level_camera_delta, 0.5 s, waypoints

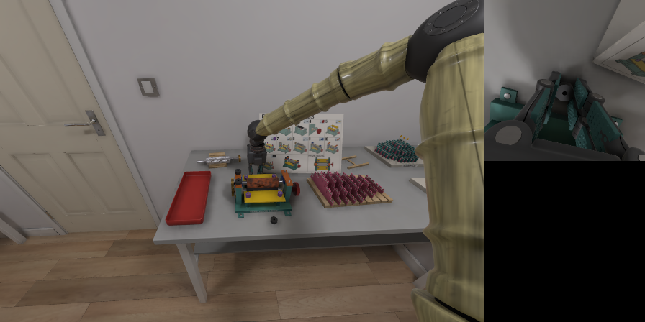R 65 487 607, 0 100 0, 100 0 6, 23. Base. Camera 511, 0 55 83, 100 0 0

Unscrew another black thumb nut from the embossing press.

R500505500500501500511 B500500500
